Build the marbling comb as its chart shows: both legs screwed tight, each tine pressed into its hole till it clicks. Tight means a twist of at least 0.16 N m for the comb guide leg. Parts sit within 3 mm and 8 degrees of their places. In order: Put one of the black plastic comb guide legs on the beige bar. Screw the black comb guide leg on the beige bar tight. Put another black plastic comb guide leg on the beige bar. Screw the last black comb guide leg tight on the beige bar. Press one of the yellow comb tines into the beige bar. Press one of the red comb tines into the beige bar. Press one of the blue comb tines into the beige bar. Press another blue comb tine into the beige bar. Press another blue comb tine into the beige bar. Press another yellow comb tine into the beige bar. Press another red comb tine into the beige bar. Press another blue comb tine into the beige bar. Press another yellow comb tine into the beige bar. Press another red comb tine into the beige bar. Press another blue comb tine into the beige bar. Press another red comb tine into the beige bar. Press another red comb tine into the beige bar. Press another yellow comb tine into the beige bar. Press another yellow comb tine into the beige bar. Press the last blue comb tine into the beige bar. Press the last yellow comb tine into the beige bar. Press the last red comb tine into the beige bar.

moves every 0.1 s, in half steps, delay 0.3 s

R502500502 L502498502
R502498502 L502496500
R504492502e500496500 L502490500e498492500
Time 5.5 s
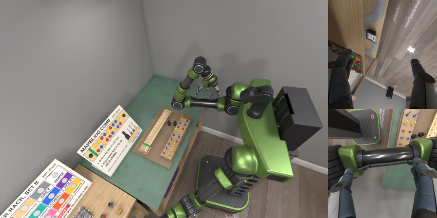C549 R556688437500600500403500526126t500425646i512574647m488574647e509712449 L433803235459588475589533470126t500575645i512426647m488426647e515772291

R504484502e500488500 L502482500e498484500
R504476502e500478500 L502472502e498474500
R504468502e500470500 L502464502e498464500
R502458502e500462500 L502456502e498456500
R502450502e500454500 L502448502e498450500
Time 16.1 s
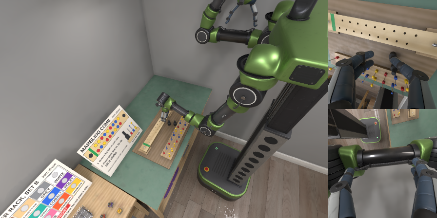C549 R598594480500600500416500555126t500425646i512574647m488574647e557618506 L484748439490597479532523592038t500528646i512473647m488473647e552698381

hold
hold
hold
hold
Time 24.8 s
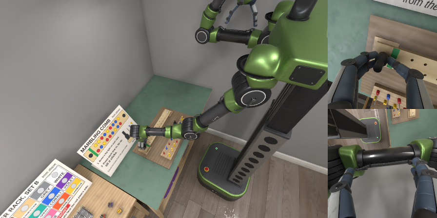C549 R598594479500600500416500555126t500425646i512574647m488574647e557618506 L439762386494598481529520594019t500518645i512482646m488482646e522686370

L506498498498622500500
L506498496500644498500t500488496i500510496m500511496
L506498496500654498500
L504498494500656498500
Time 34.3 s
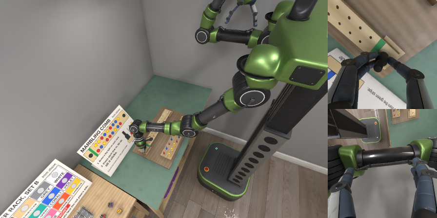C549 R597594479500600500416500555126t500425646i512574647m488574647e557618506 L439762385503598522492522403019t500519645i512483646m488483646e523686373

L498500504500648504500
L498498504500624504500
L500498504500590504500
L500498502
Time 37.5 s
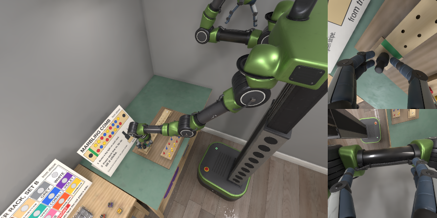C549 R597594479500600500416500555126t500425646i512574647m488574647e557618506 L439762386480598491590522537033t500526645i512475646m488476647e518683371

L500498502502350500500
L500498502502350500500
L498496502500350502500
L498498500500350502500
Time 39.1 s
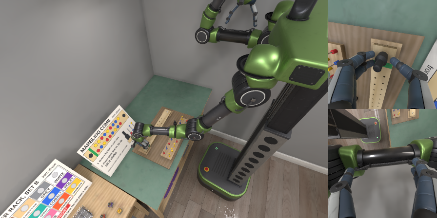C549 R597594479500600500416500555126t500425646i512574647m488574647e557618506 L438762386519598491411521540033t500526645i512475646m488476647e528690370

hold
Lt500496500i500505500
Lt500496500i500505500
Lt500496500i500505500m500501499
Lt500496501i500500499
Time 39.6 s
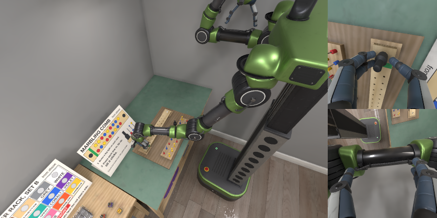C549 R597594479500600500416500555126t500425646i512574647m488574647e557618506 L438762386519598491411521540026t500523645i512479647m488480647e528690370

Lt500499500i500501499m500502499
Lt500496498i500505498m500506498
Lt500491496i500510497m500510497
Lt500491496i500510497m500510497
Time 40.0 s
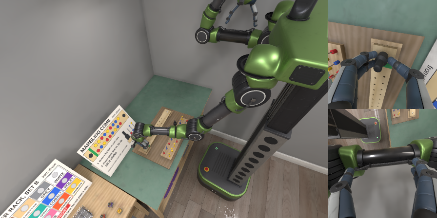C549 R597594479500600500416500555126t500425646i512574647m488574647e557618506 L438762386519598491411521540022t500519645i512480646m488480646e528690370

L502498502500514500500t500493497i500508498m500508498
L504498502500538500500i500507498m500507498
L504498504500572498500
L506498504500610498500
L506498504500638500500
L508498503502654500500
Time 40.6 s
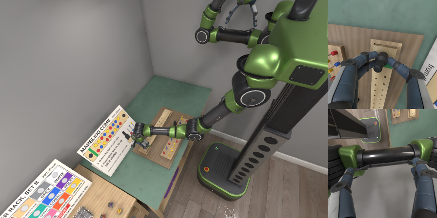C549 R597594479500600500416500555126t500425646i512574647m488574647e557618506 L438762386518598489416521549020t500519644i512482646m488482646e528690370

L508498503502660500500t500491497i500507498m500507498
L508498501502662500500t500490497i500508498m500508498
L506498502502662500500t500488496i500509497m500509497
L506498500502662498500
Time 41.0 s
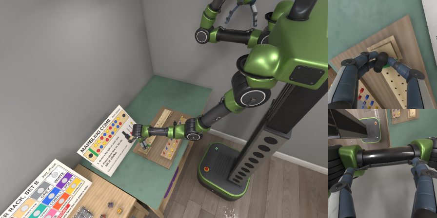C549 R597594480500600500416500555126t500425646i512574647m488574647e557618506 L439762386507598479470522593020t500519644i512482646m488482646e525688370

L506498498502660498500
L506498496502660498500
L506498496500660498500
L506498494500662498500
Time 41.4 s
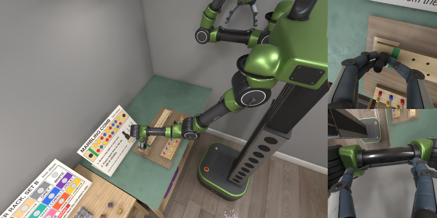C549 R598594479500600500416500555126t500425646i512574647m488574647e557618506 L439762386488598482553522582019t500519644i512483646m488482646e520685370

L504498494498662498500
L502498494498662498500
L500498494498662498500
L500498494498662500500
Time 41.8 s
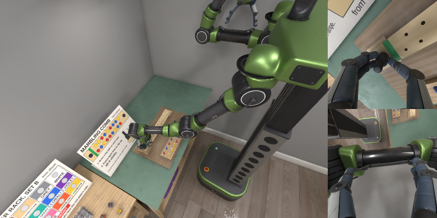C549 R598594479500600500416500555126t500425646i512574647m488574647e557618506 L440762385478598499597522511019t500519644i512483646m488482646e518683372

L498498494496662500500
L498498496496662502500
L496498496496662502500
L496498498498664502500
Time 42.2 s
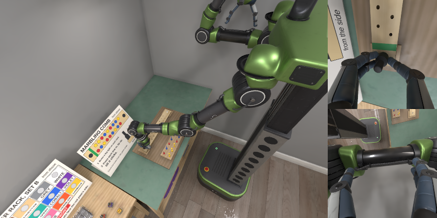C549 R597594479500600500416500555126t500425646i512574647m488574647e557618506 L440762385485598516570522432019t500519644i512483646m488482646e519684373

L494498500498664502500
L494498502498664502500
L496498502500662504500
L496498504500662504500
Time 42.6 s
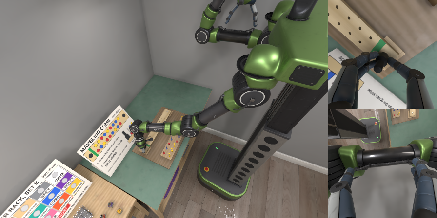C549 R597594479500600500416500555126t500425646i512574647m488574647e557618506 L439762385503598522492522403019t500519644i512483646m488482646e523686373

L498498504500650504500
L498498506500626506500
L498498504500590506500
L498498504502552504500
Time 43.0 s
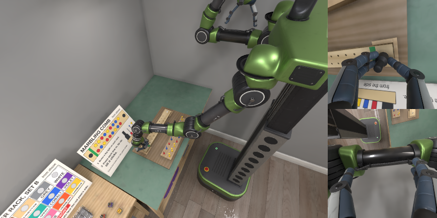C549 R597594479500600500416500555126t500425646i512574647m488574647e557618506 L439762385520597512420523445019t500519644i512483646m488482646e527689372

hold
hold
hold
hold
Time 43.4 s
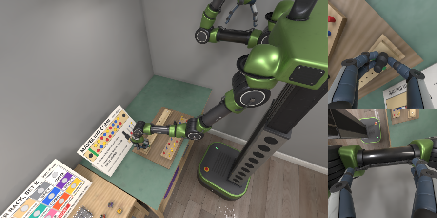C549 R598594479500600500416500555126t500425646i512574647m488574647e557618506 L439762385521598502403521489019t500519644i512483646m488482646e528690371

L500496502500502502500t500492497i500506498m500507498
Lt500497499i500502499m500502499
L500496502500482502500t500501500i500499500m500499500
L502496500500454500500t500502500i500498500m500498500
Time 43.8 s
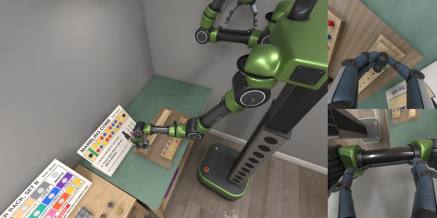C549 R597594479500600500416500555126t500425646i512574647m488574647e557618506 L438762385521598502403521491019t500518644i512483646m488482646e528690371

L504496498500416500500t500503500i500497500m500497500
L504496496500384500500t500503500i500497500m500497500
L504498496498362500500t500503500
L504498496498354502500
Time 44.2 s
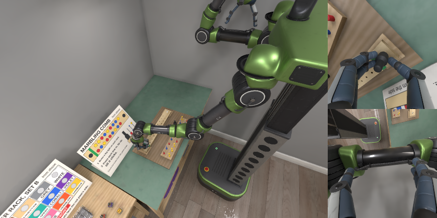C549 R597594479500600500416500555126t500425646i512574647m488574647e557618506 L439762385521598506406521473024t500521645i512480646m488480646e528690371

L506498496498350502500
L506498496498350502500i500498500m500499500
L506496498498348500500
L506498498498350498500t500501501i500498500m500499500
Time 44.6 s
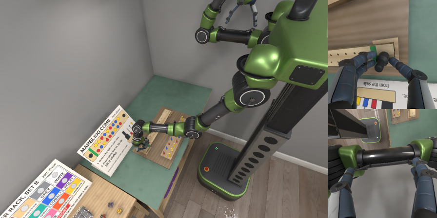C549 R597594480500600500416500555126t500425646i512574647m488574647e557618506 L439762385511598519451522415029t500524645i512478646m488477647e525688373

L506496500498350498500m500499500
L506498500498350498500
L506496502498350498500m500499500
L506498502500350498500
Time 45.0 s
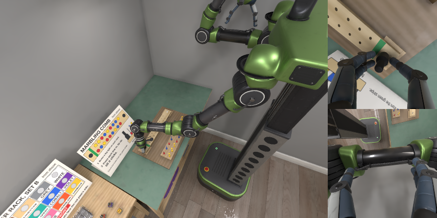C549 R598594479500600500416500555126t500425646i512574647m488574647e557618506 L439762385493598521529522407031t500525645i512476646m488476647e521685374

L506496502500350500500
L506496502500350500500
L506498504500350498500
L504498504500350498500
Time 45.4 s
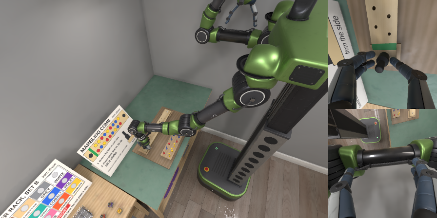C549 R597594479500600500416500555126t500425646i512574647m488574647e557618506 L439762385480598509588522459032t500525646i512476646m488476647e518683373

L502498504500350498500
L502498504502348500500
L500498504502348500500
L500496504502348500500
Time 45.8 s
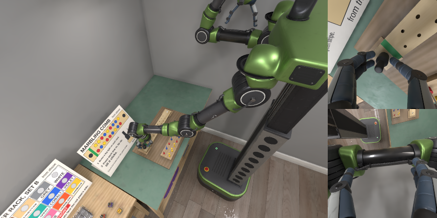C549 R597594479500600500416500555126t500425646i512574647m488574647e557618506 L439762386480598491591521537032t500525646i512476646m488476647e518683371

L500496502502350500500
L500498502500350500500
L498498500500350502500
L498498500500350502500
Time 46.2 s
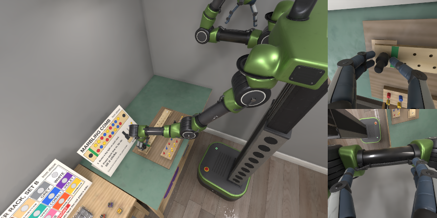C549 R597594479500600500416500555126t500425646i512574647m488574647e557618506 L439762386493598480534521592032t500525646i512476646m488475647e521686370

L498496500500350502500
L500498500502354502500
L498496500502372504500
L500498500500398504500
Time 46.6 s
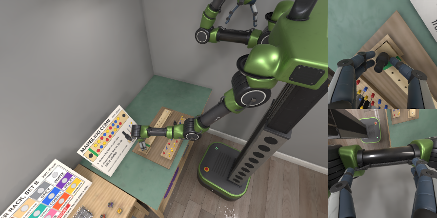C549 R597594479500600500416500555126t500425646i512574647m488574647e557618506 L439762385511597480455522587032t500525646i512476646m488475647e525689370

L500498500500436502500
hold
hold
hold
